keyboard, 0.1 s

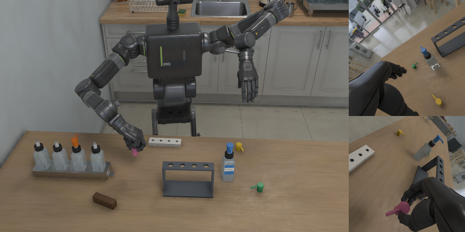R -196 1012 1204, -3 100 -3, 100 3 -9, 20, tips 15 29 124, 24 64 126, 6 64 125, -10 43 56, -22 41 51. L 281 827 1346, 0 100 0, -7 0 100, 96, tips 15 12 123, 21 -106 124, 4 -106 125, -13 -107 122, -28 -104 102. Base. Camera 2014, -1 57 82, 100 2 0

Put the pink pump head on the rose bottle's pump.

R> a21 r19 e3 j1 x15
